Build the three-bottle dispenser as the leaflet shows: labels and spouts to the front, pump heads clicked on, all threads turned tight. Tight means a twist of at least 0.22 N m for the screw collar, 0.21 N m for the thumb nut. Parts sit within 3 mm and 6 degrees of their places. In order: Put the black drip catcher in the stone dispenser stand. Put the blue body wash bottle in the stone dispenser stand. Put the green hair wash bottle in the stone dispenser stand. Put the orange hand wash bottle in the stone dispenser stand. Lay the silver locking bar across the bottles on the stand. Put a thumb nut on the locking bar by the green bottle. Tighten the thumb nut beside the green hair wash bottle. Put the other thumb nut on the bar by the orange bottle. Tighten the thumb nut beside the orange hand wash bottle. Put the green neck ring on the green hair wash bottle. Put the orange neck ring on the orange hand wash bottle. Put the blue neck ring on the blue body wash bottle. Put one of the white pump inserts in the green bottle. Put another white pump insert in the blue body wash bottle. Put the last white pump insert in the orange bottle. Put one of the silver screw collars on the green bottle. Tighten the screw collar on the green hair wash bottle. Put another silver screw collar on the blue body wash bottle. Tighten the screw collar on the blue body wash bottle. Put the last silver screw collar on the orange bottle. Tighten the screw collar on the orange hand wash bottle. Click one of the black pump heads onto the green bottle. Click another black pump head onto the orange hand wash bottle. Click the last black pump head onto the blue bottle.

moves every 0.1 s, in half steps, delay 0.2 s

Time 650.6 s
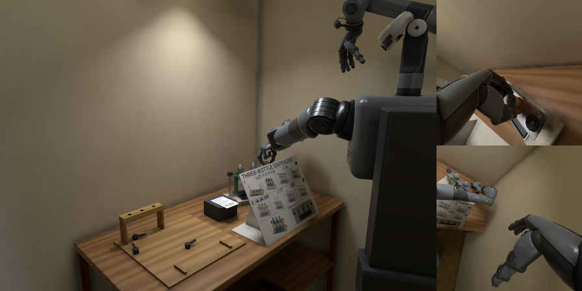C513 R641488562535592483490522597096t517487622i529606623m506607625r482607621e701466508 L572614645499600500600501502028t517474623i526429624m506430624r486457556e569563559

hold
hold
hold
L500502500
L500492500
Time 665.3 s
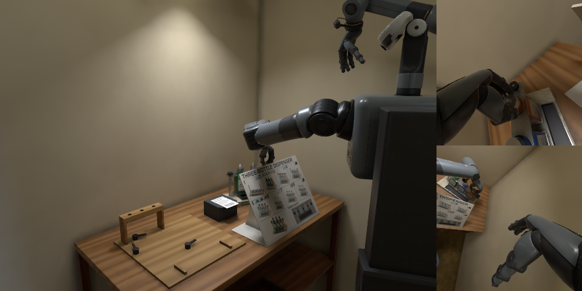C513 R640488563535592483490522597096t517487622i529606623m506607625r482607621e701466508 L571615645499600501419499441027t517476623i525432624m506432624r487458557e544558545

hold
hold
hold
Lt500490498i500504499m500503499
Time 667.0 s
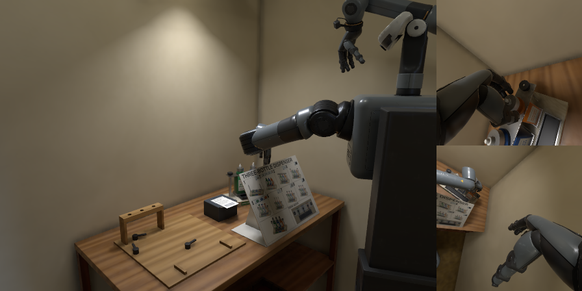C513 R640488563535592482490522597096t517487622i529606623m506607625r482607621e701466508 L571616645500600499485499401040t517482623i526425625m506425624r487460562e538561536

L501498502501394502500
L500500500501394502500
L503498501501394502500
L502500499499396503500
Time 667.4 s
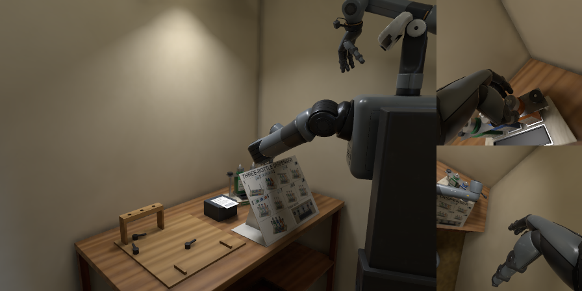C513 R640488563535592482490522597096t517487622i529606623m506607625r482607621e701466508 L571615645501600500558500419040t517482623i526425625m506425624r487460566e548571540

L502498499498398501500
L503498498498402501500
L504498495497438502500
L502498496497476502500
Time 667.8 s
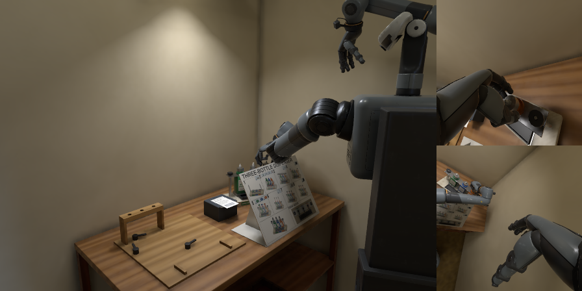C513 R640488563535592482490522597096t517487622i529606623m506607625r482607621e701466508 L571615646501600501599499483040t517482623i526425625m506425624r487460566e568574552

hold
L498500497
Lt500498500i500502500m500502500
Lt500495500i500505500m500505500
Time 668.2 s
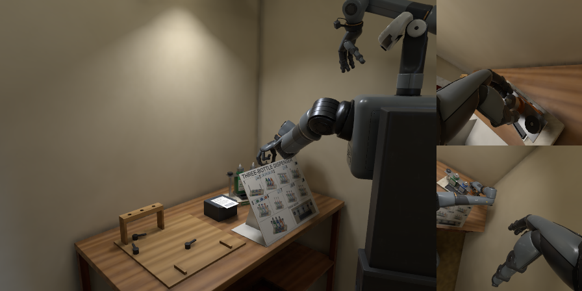C513 R640488563535592482490522597096t517487622i529606623m506607625r482607621e701466508 L571615645500600500600500503040t517482623i526425625m506425624r487460566e577571557

hold
L503500501t500496500i500505500m500505500
Lt500497500i500499500m500505500
Lt500499500i500501500m500501500
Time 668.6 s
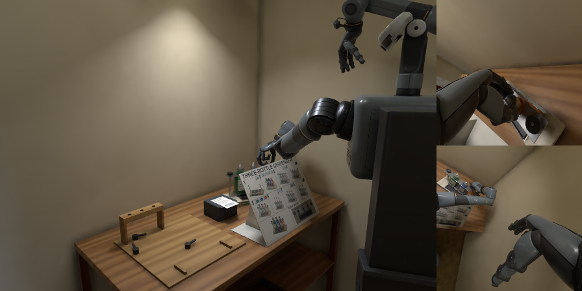C513 R640488563535592482490522597096t517487622i529606623m506607625r482607621e701466508 L570615645500600500600500503032t517478623i526429625m506429624r487460566e577571557

Lt501492499i500505499m500503499r500500499
Lt501488498i499507499m500505498r500500497
L502500499500506500500t501491498i500505499
L501500502500540500500t501490498i500506499m500506498r500500497e453512475
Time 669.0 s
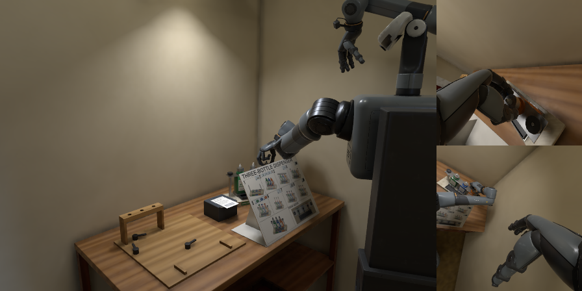C513 R640488563535592482490522597096t517487622i529606623m506607625r482607621e701466508 L571615645500600500600500503030t517476623i526429625m506430625r487460566e577571557

L499502503500578500500t501490497i499507498r500500497
L498502501499598498500t501488497i499508498m500507497r500500497
L498502501499602498500t502485496m500508497r500500497
L499502503500602500500t502484496r500500497e410488442
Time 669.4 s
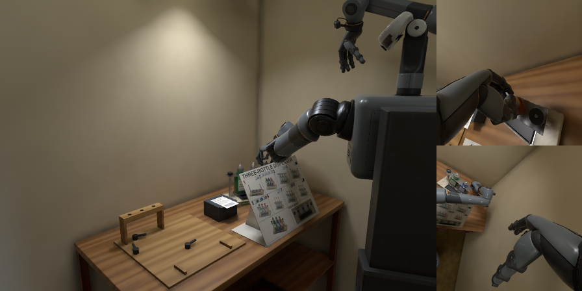C513 R641488563535592482490522597096t517487622i529606623m506607625r482607621e701466508 L571616645499600500593500463028t516475623i526430624m506431624r487460562e568573552

L499502503500604500500
L499504503499604498500r500499498
L499504503499604498500
L499504503499600498500
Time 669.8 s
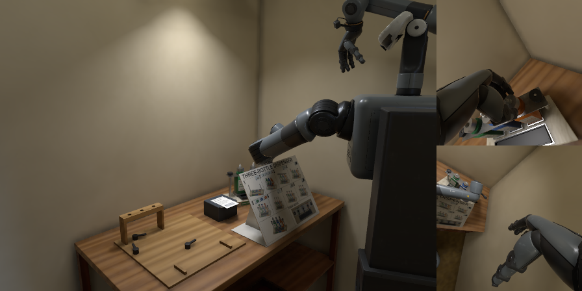C513 R640488563535592482490522597096t517487622i529606623m506607625r482607621e701466508 L571615645499600500540500408028t517476623i526431624m506432624r487459558e548571540

L499504503499596498500r500499499
L501504502499590498500
L501504502497586499500
L501504502497580499500
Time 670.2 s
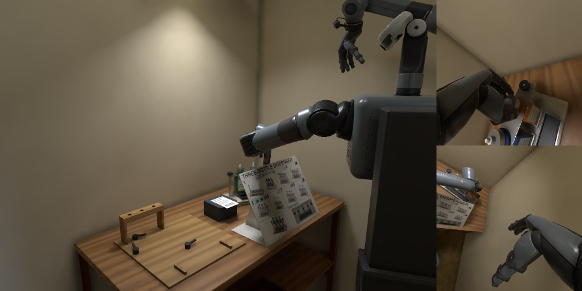C513 R640488562535592483490522597096t517487622i529606623m506607625r482607621e701466508 L571615644499600500467500406028t517476623i526431624m506432624r487458557e539563536

L503504501498576497500
L503504501498574497500
L504504500497570499500
L506502498497548499500
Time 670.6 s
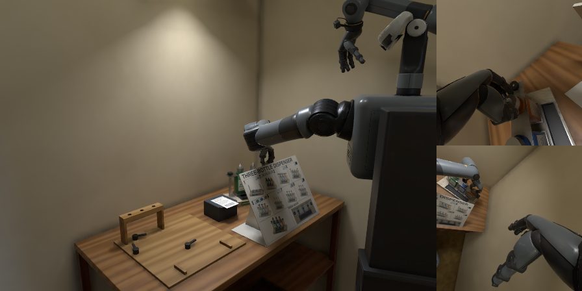C513 R640488563535592483490522597096t517487622i529606623m506607625r482607621e701466508 L570615645499600501420500440028t517476623i526431624m506432624r487458557e543559544

L506502498499520498500
hold
Lt500483496m500505499r500499500
Lt500486497i500505499m500504499
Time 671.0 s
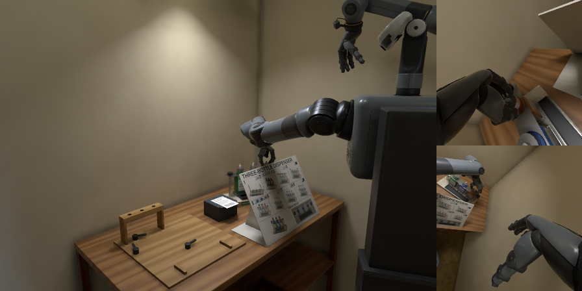C513 R640488563535592482490522597096t517487622i529606623m506607625r482607621e701466508 L570615645500600501406500465028t517476623i526431624m506433624r487458557e551557552

Lt500494499i500502500m500502500
Lt501500500i500499500m500500499r500501500
Lt501501500m500499500
L502504499498496501500t501501500i500498500m500498500
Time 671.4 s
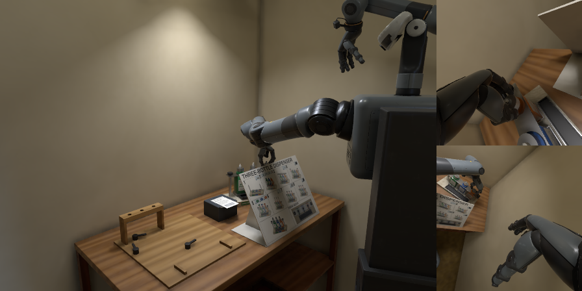C513 R640488563535592482490522597096t517487622i529606623m506607625r482607621e701466508 L571615645500600501406500465029t517477623i526431624m506432624r486457557e551557552

L500502500498474501500t501501500i500497500m500497500
L498500501500446500500t501502500i500496500m500497500
L497500499500432500500i500498500
L497500499503428501500
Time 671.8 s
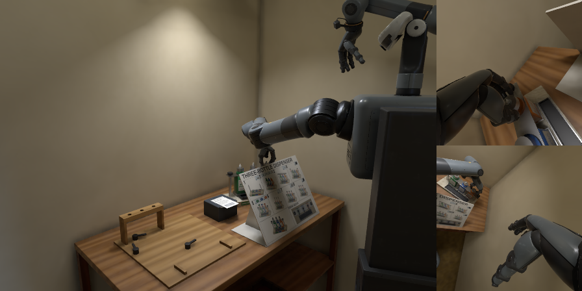C513 R641488563535592482490522597096t517487622i529606623m506607625r482607621e701466508 L571616645499600500412499452035t517480624i526428624m506429624r487458557e550558550

L500500500503424501500t500501500i500499500m500498500r500501504
L503500501502420499500t499501500m500497500r500501505
L504500502502414499500r500500506e496534472
L501500502503408501500m500498501r500501506
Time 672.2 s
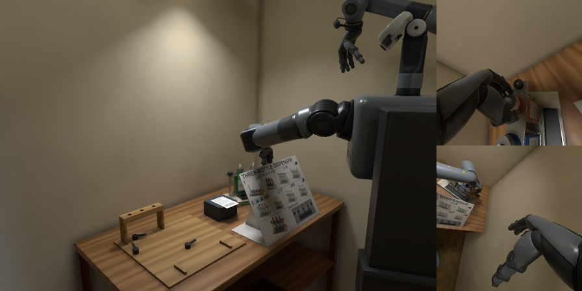C513 R640488563535592482490522597096t517487622i529606623m506607625r482607621e701466508 L571616645499600499451499413038t518481623i526426624m506427624r487459559e540559539

L501500502503402501500i500499501
L501498502503398501500r500501503
L500498500501396502500
L500498500499394503500
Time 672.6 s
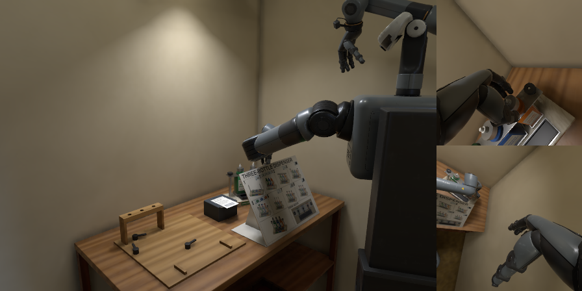C513 R640488563535592482490522597096t517487622i529606623m506607625r482607621e701466508 L571616645501600500519500402041t517482623i526425625m506424625r487460566e541567536

L501500502499394503500
L501500502499396503500
L502498499499398503500
L502498496499402503500
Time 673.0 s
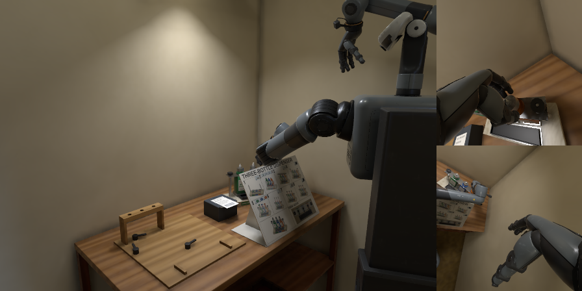C513 R640488563535592482490522597096t517487622i529606623m506607625r482607621e701466508 L571616645501600501583499445041t517482623i526425625m506424625r487460566e557574545

L504498495498434504500
L502498496497474502500
L500500496
hold
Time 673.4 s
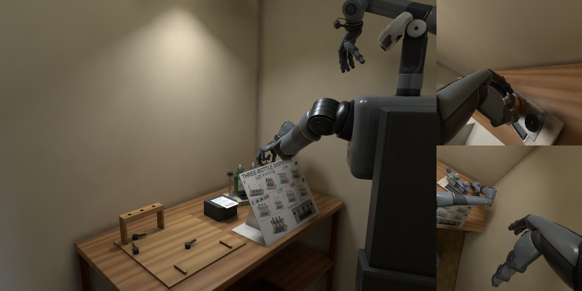C513 R641488563535592482490522597096t517487622i529606623m506607625r482607621e701466508 L571616645500600501600500499041t517482623i526425625m506424625r487460566e576572556

hold
L500500500
Lt500495500i499506500m500505500
hold
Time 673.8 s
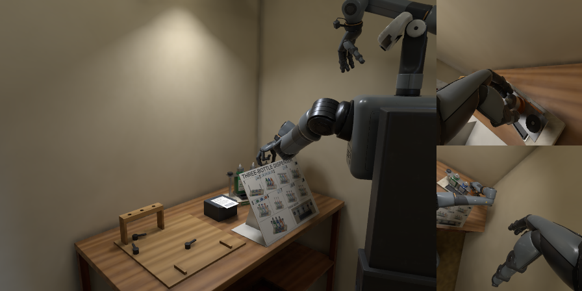C513 R640488563535592482490522597096t517487622i529606623m506607625r482607621e701466508 L571616645500600500600500500041t517482623i526425625m506424625r487460566e576571557

Lt500495500i499507499m500505500
Lt500496500i500502499m500506500
Lt500499500m500500499
Lt500495499i500505499m500502499
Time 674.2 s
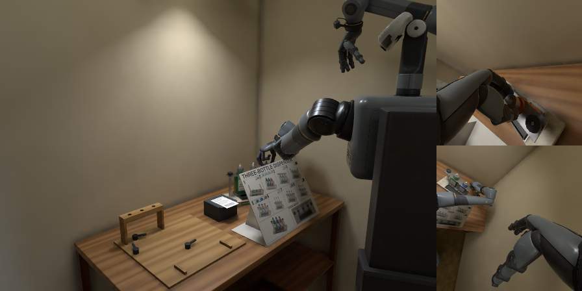C513 R640488563535592482490522597096t517487622i529606623m506607625r482607621e701466508 L571616645500600500600500500031t517477624i526429625m506429625r487460566e576571557

Lt501489498i499508499m500505498r500500497
Lt501488497i499509498m500507498
L500500500500516500500t501488497i499509498r500500497
L501500502500556500500t501487497i499509498m500507498r500500497e439516465
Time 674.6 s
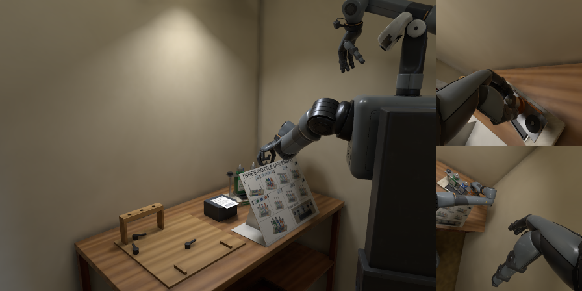C513 R640488563535592482490522597096t517487622i529606623m506607625r482607621e701466508 L571616645500600500600500500029t517476623i526430625m506430625r487460565e576571557

L501500502499588498500r500500497
L500502500499600498500t502485497i499509498m500507498r500500497
L498502501499602498500t502483496i499510498m500508498r500500497
L499502503499600498500e415482445
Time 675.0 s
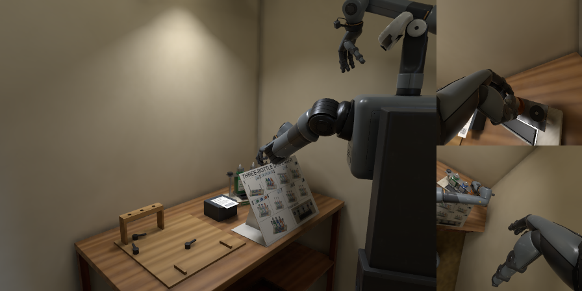C513 R640488563535592482490522597096t517487622i529606623m506607625r482607621e701466508 L571616645500600500589500454029t516476623i526431625m506431624r487460561e565574550

L501504502499600498500r500499498
L501504502499602498500
L498504501499602498500
L498504501499596498500t503482495i499508498r500499499
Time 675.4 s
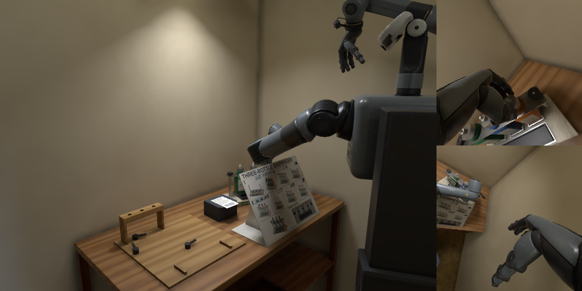C513 R640488563535592482490522597096t517487622i529606623m506607625r482607621e701466508 L571616645499600499531500405028t516476623i525432625m506431625r487459558e547571539

L499504503499590498500
L499504503499586498500
L500504500496582498500
L500504500496578498500
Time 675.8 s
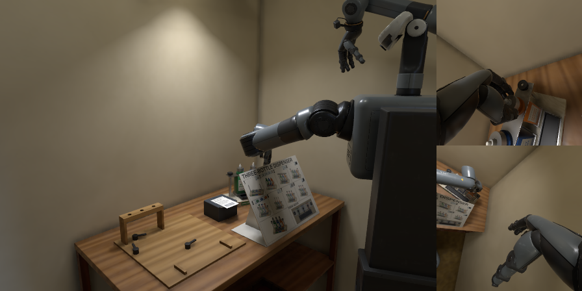C513 R640488562535592483490522597096t517487622i529606623m506607625r482607621e701466508 L571616645499600501460500408028t517477623i525432625m506432624r487458557e539563536

L503504501496576498500
L502504499497572499500
L503504498497560499500
L503502498497534499500
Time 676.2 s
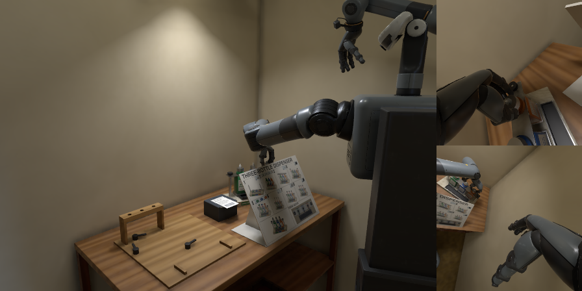C513 R640488563535592483490522597096t517487622i529606623m506607625r482607621e701466508 L571616645499600501416500445028t517477623i525432625m506432624r487458557e545559545

hold
hold
Lt501484496m500505498r500499499
Lt500493498i500503499m500502499
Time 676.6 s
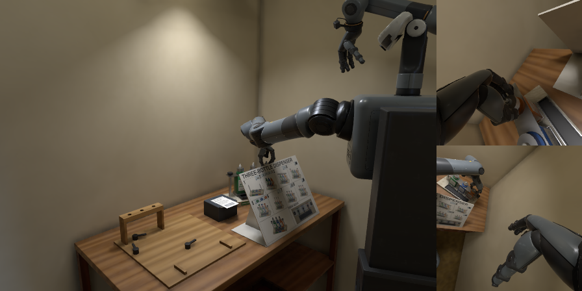C513 R640488563535592482490522597096t517487622i529606623m506607625r482607621e701466508 L571616645500600501406500465028t517477623i525432625m506432624r487458557e552557552

Lt500501500i500499500m500501500r500501500
L503502501500494500500m500499500r500501501
L500502500500470500500t501501500i500498500m500498500
L498502501501444502500t501501500i500497500m500497500
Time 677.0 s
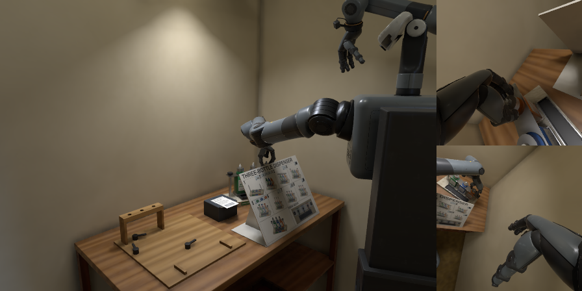C513 R640488563535592482490522597096t517487622i529606623m506607625r482607621e701466508 L571616645500600500407500464031t517479623i525431624m506432624r487458557e552557552

L497500499501430502500t501502500i500496500m500496500
L498498501502428499500t500503500i500495500m500495500r500501504
L500498500502426499500t499501500r500501505
L501500502503422501500r500501506
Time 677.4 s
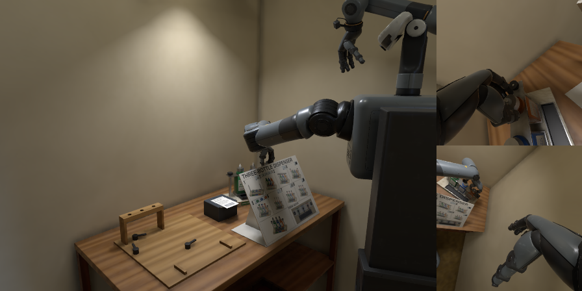C513 R640488563535592482490522597096t517487622i529606623m506607625r482607621e701466508 L571616645499600500430499429037t518481623i526428625m506428624r487458557e544560544

L501500502503416501500r500500505
L501500502503410501500r500500504
L501500502503406501500
L501498502503400501500
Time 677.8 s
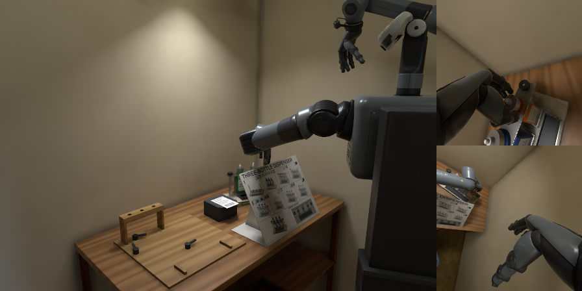C513 R640488563535592482490522597096t517487622i529606623m506607625r482607621e701466508 L571616645500600500483500401040t517482623i526425625m506425624r487460565e538561536

L501498502501398502500r500500501
L501500502501396502500
L501498502501398502500
L502498499499398503500e588506560
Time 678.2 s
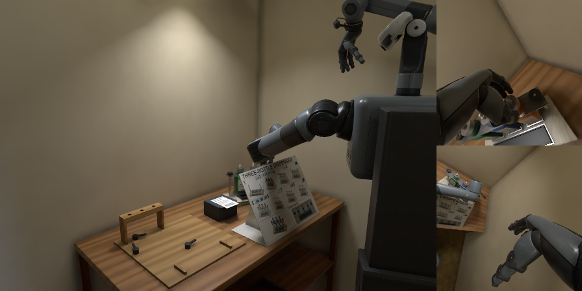C513 R640488563535592482490522597096t517487622i529606623m506607625r482607621e701466508 L571616645501600500555500416040t517482623i526425625m506425624r487460566e547570539

L501498497498398501500
L501498497498404501500
L502498496497438502500
L502498496498478504500
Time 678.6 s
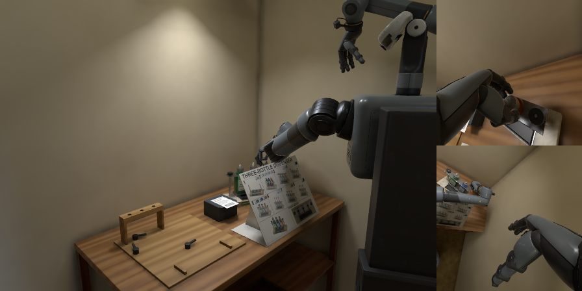C513 R640488563535592482490522597096t517487622i529606623m506607625r482607621e701466508 L570616645501600501597499478040t517482623i526425625m506425624r487460567e565573551

hold
hold
hold
hold
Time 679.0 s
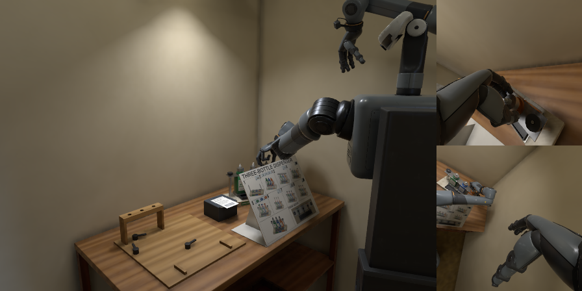C513 R640488563535592482490522597096t517487622i529606623m506607625r482607621e701466508 L571616645499600501600501496040t517482623i526425625m506425624r487460567e574571556

Lt500495500i500505500m500504500
hold
Li500505500m500504500
Lt500496500i500505500m500504500
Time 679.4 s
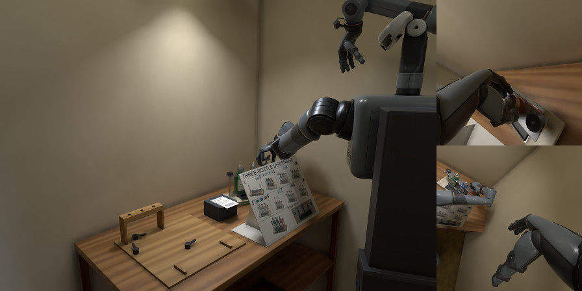C513 R640488563535592482490522597096t517487622i529606623m506607625r482607621e701466508 L571616645499600500600501496036t517479623i526428625m506427624r487460567e574571556

Li500499500m500505500
Lt500501500i500501500m500499500
Lt501494499i500504499m500502499r500500499
Lt501488497i499508498m500505498r500500497
L501500502499518498500t501490498i500506499
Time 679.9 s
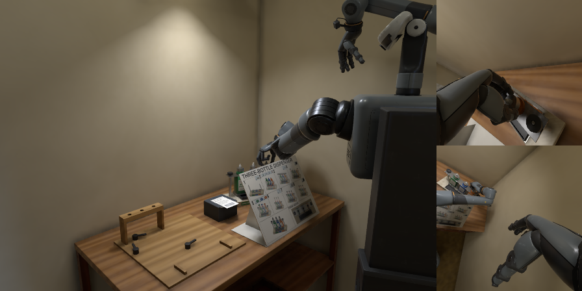C513 R640488563535592482490522597096t517487622i529606623m506607625r482607621e701466508 L571616645499600500600501496032t517477624i526429625m506429625r487460567e574571556

L499500503499560498500t501489498i499507499r500500497
L499500503500592500500t501488497m500506498r500500497e405514445
L498502501500602500500t502486497i499508498r500500497
L499502503499602498500t503484496m500507498r500500497
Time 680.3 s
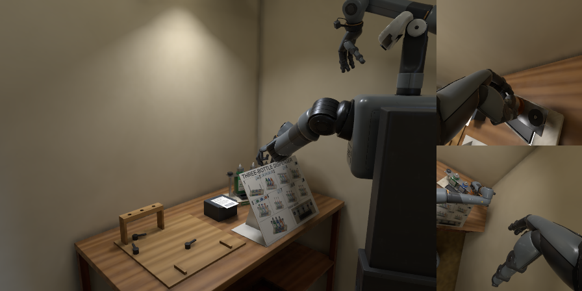C513 R641488563535592482490522597096t517487622i529606623m506607625r482607621e701466508 L571616645500600500594500467029t516476623i526431625m506431624r487459563e568573553

L499502503499602498500t502483496i499508498r500500497
L499502503499602498500e427466454
L499502503499604498500r500499498
L499504503499602498500
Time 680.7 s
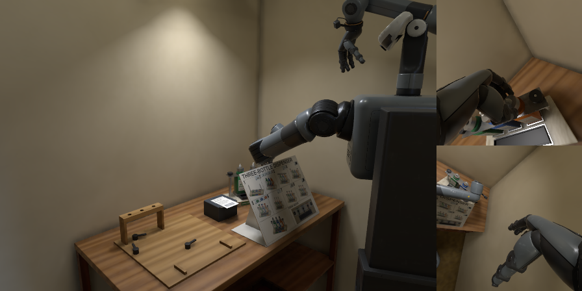C513 R640488563535592482490522597096t517487622i529606623m506607625r482607621e701466508 L571616645499600500544500410028t516476623i525432624m506432624r487459559e549571540

L501504502499596498500
L501504502499590498500m500505498r500499499
L499504503499584498500
L500504500499580498500
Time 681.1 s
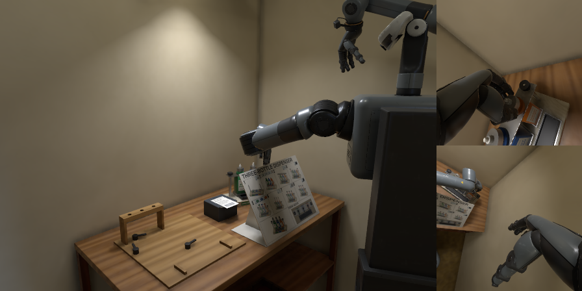C513 R640488562535592483490522597096t517487622i529606623m506607625r482607621e701466508 L571616644499600500471499404028t516476623i525432624m506432624r487458558e539562536

L500504500497576499500
L501504502497572499500
L503502501499570498500
L503502498499558498500
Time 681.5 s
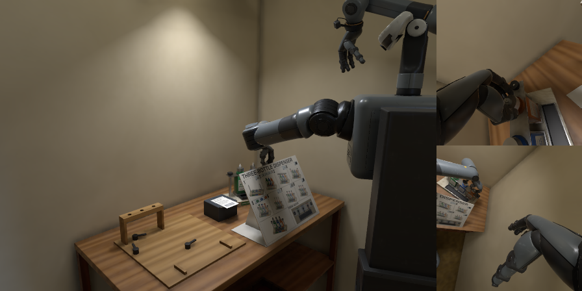C513 R640488563535592483490522597096t517487622i529606623m506607625r482607621e701466508 L571616645499600500423499436028t516476623i525432624m506432623r487458557e542558543

L504502500497530499500
L504502500497508499500
hold
hold
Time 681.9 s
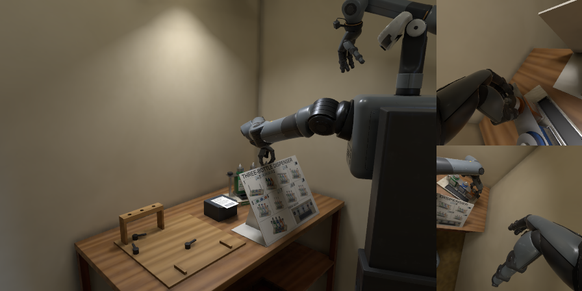C513 R640488563535592482490522597096t517487622i529606623m506607625r482607621e701466508 L571616645500600500407500464028t516476623i525432624m506432623r487458557e551557552

Lt501489497i500504499m500503499
Lt500498500i500501500m500501500
Lt500501500i500499500m500499500
L502502499498494501500t500501500i500498500m500498500
L500502500499470503500t500501500i500497500m500497500
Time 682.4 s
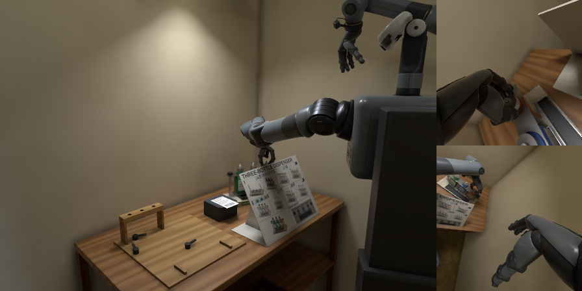C513 R640488563535592482490522597096t517487622i529606623m506607625r482607621e701466508 L571616645500600500407500465029t516477623i525432624m506432623r487458557e552556552

L498502501501444502500t501501500i500497500m500497500
L498500501502432499500t501503500i500496500m500497500
L497498499502430499500
L500498500503428501500r500501502
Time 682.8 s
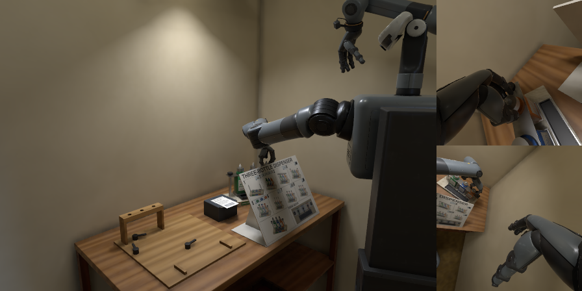C513 R641488563535592482490523597096t517487622i529606623m506607625r482607621e701466508 L571617645499600499417499445035t516480624i526429624m506429624r486458557e546558547

L503500501503424501500i500499500m500499501r500501505
L504500502503420501500i500499500m500498501r500502506e495532470
L501500502503414501500r500501506
L498500501503404501500r500501505
